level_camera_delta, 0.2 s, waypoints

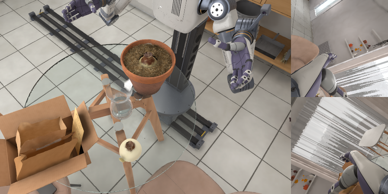R -252 500 748, 8 -17 -98, -99 5 -9, 96, tips 15 -12 123, 21 106 124, 4 106 125, -13 107 122, -28 104 102. L 229 432 421, -89 -14 -43, -40 -18 90, 96, tips 15 32 111, 21 -123 113, 4 -124 114, -13 -123 111, -29 -116 93. Camera 930, 2 83 56, 100 -2 0

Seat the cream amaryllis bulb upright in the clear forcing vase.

R500500500 L468523489503501488500t500489506i500510506m500508506r500508506l501504503
